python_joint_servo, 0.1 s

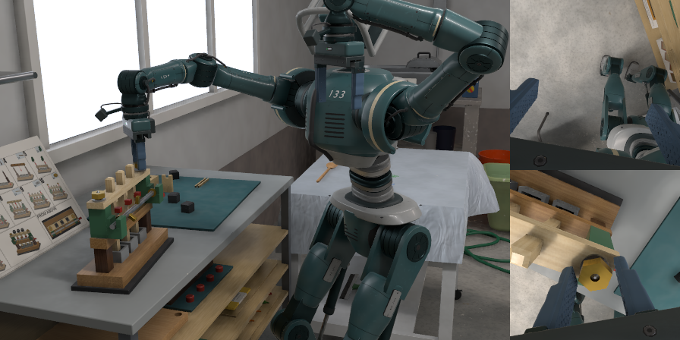R joints 110 20 -111 58 -66 89 40, 588 -160 227, -1 0 -100, -9 -100 0, 39. L joints -6 124 45 109 -43 107 -137, 299 297 419, 0 0 -100, 0 -100 0, 110. Torso joints 406. Base. Camera 1076 1310 613, -48 -84 -26, -87 50 -2
right.servo_j([1.919, 0.346, -1.939, 1.019, -1.159, 1.546, 0.700])
right.gripper.move(0.039)
left.servo_j([-0.098, 2.166, 0.781, 1.907, -0.755, 1.873, -2.399])
left.gripper.move(0.110)
torso.move(0.406)
base.move(0.000, 0.000, 0.000)

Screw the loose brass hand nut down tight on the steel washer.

right.servo_j([1.906, 0.348, -1.913, 1.017, -1.183, 1.559, 0.200])
left.servo_j([-0.098, 2.166, 0.781, 1.906, -0.755, 1.874, -2.399])
